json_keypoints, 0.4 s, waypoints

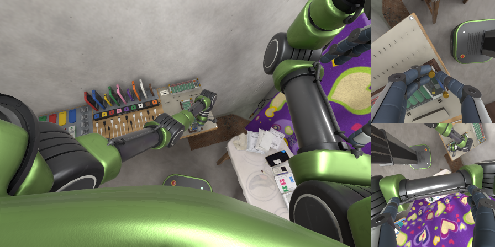R 271 -207 1622, 0 0 -100, 100 0 0, 126, tips 0 -75 146, 12 74 147, -12 74 147. L 494 -18 901, 0 0 -100, -98 17 0, 10, tips 0 15 145, 12 -13 147, -12 -13 147. Base. Head 10 66. Camera 94 9 1814, 40 7 -91, 17 -99 0
{"right": {"points": [271.6, -207.4, 1742.0, 198.3, -207.3, 1622.1, 344.4, -207.3, 1621.8], "thumb": [0.0, -74.9, 145.6], "index": [11.5, 73.7, 146.7], "middle": [-11.5, 73.7, 146.7]}, "left": {"points": [494.4, -18.4, 1020.9, 479.3, -15.7, 900.9, 509.3, -21.0, 900.9], "thumb": [0.0, 14.8, 145.0], "index": [11.5, -12.7, 146.5], "middle": [-11.5, -12.9, 146.7]}, "base": [0.0, 0.0, 0.000], "head": [0.170, 1.149]}

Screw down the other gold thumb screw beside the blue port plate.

{"right": {"points": [271.6, -207.5, 1742.0, 198.3, -207.5, 1622.1, 344.4, -207.5, 1621.8], "index": [11.5, 73.6, 146.8], "middle": [-11.5, 73.6, 146.8]}, "left": {"points": [493.1, -15.9, 1020.2, 483.5, -13.0, 900.2, 502.3, -19.7, 900.2], "thumb": [0.0, 9.6, 145.6], "index": [11.5, -7.2, 146.6], "middle": [-11.5, -8.2, 146.3]}, "base": [-0.2, 0.0, 0.000], "head": [0.168, 1.147]}
